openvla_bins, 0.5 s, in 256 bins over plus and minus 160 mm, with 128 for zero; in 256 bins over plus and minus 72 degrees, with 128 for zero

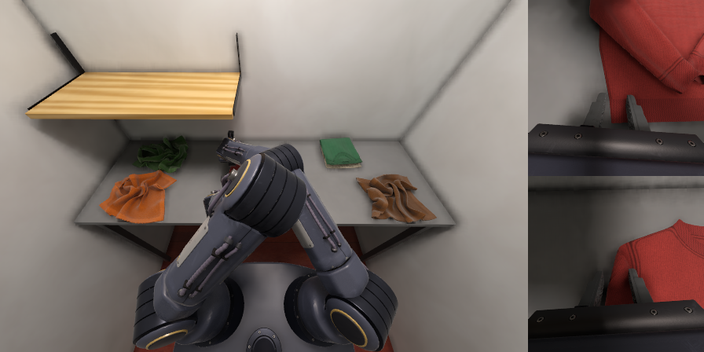R -149 -81 887, -5 8 99, 100 -7 6, 36. L -126 110 741, 6 8 99, 100 7 -6, 30. Base. Head 0 52. Camera 1469, 0 -61 -79

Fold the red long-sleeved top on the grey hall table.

134 128 128 128 128 128 42 133 128 128 128 128 128 39 128 128 128 128 128
